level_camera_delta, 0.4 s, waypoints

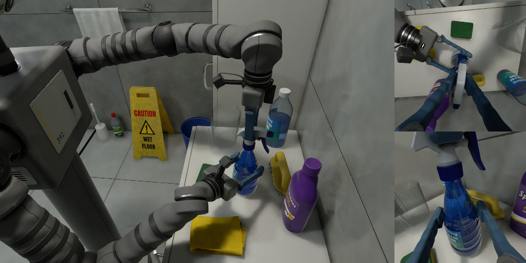R 128 598 523, 68 26 69, 71 0 -70, 74. L 126 462 520, 0 100 1, 37 0 93, 14. Camera 711, -3 65 76, 100 5 0

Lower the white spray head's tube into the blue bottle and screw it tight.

R500500500500500500480 L500500500500502500486
